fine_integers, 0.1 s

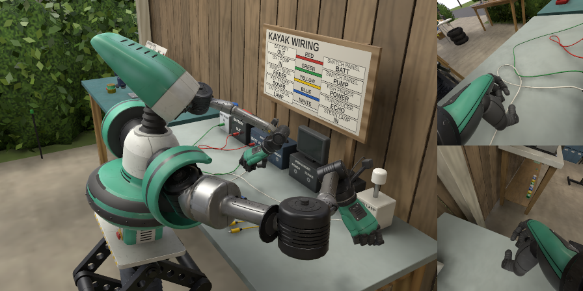R 514 -362 120, 38 19 -90, -1 -98 -20, 12, tips 17 28 106, 17 67 107, 6 43 74, -10 40 66, -21 39 60. L 516 202 68, 23 25 -94, 83 -56 6, 13, tips 17 -27 107, 17 -67 108, 6 -43 74, -10 -40 66, -22 -39 59. Base. Camera -255 -940 805, 43 80 -42, 88 -48 -1
51401,-36152,11996,-28837,676,-5729,1237,1743,2763,10624,1733,6665,10726,628,4336,7395,-968,3996,6594,-2140,3873,5960,51593,20219,6815,-26289,-14193,-5023,1262,1750,-2740,10677,1727,-6677,10761,608,-4326,7392,-1013,-4002,6577,-2159,-3904,5947,0,0,0

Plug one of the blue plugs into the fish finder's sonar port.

51405,-36154,11996,-28831,673,-5731,1269,1750,2722,10624,1717,6717,10723,626,4363,7415,-976,4020,6550,-2120,3869,5964,48359,15889,6083,-23144,-17745,-4492,1308,1752,-2734,10678,1719,-6647,10756,605,-4358,7355,-1018,-3994,6576,-2076,-3951,5966,14,-5,-4
